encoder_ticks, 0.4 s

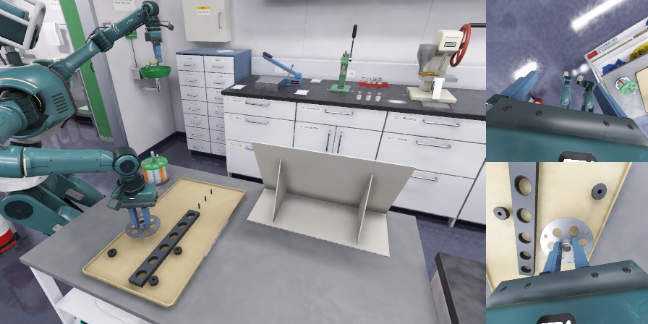R joints 92 95 -107 100 -93 75 -66, 333 -530 57, 0 0 -100, -95 32 0, 21. L joints 119 30 -90 60 -75 115 -147, 530 233 405, 0 0 -100, 0 -100 0, 110. Torso joints 372. Base. Camera 388 -1202 592, 33 81 -49, 92 -38 -2
3100,3129,829,3191,991,2906,1301,21,3401,2386,1025,2726,1199,3355,380,110,372,0,0,2048

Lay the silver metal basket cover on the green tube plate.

3124,3083,909,3318,1001,3013,1472,11,3401,2387,1025,2727,1199,3355,381,110,372,0,0,2048
